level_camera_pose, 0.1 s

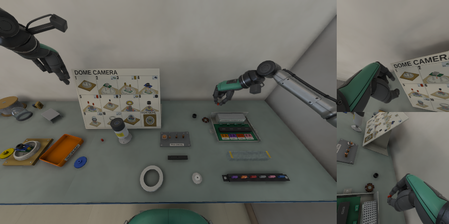R 252 380 416, 0 100 2, -84 0 54, 0, tips 15 36 124, 16 55 126, 6 44 73, -10 40 64, -21 39 58. L -383 224 379, 0 100 0, 49 0 -87, 14, tips 15 -26 125, 15 -67 126, 6 -43 75, -10 -40 66, -22 -39 60. Base. Head 0 32. Camera 1178, 0 74 68, 100 0 0
R563595354500600502416500554000t500500500i500500500m500500500r500500500l500500500 L404556345500600500549500413014t500500500i500500500m500500500r500500500l500500500 B500500500 E500500

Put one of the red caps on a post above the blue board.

R560592353500600502426499567000t500502499i500498499
